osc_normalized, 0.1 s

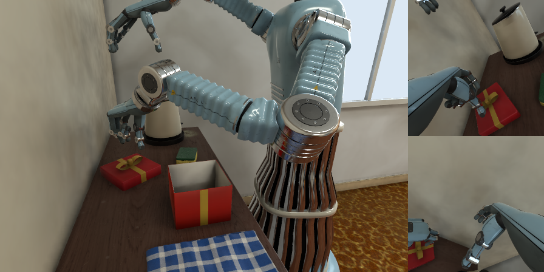R 558 88 1106, 0 0 -100, 100 0 0, 108, tips 16 23 126, 25 155 127, 7 155 127, -11 156 122, -28 156 103. L 560 207 862, -1 0 -100, -77 64 1, 60, tips 16 -50 128, 26 -127 127, 7 -127 127, -9 -63 72, -20 -60 63. Camera 359 820 1112, 0 -93 -36, -100 0 0

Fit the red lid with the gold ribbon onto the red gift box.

[-0.002, 0.002, 0.002, 0.000, 0.000, 0.000, -1.00, 0.000, 0.000, 0.000, 0.000, 0.000, 0.000, 0.000, 0.000, 0.000, 0.000, 0.000, 0.000, 0.000, 0.000, 0.000, 0.026, -0.023, -0.041, 0.002, 0.001, -0.018, -0.12, 0.000, 0.000, 0.000, 0.000, 0.000, 0.000, 0.000, 0.000, 0.000, 0.000, 0.000, 0.000, 0.000, 0.000, 0.000]
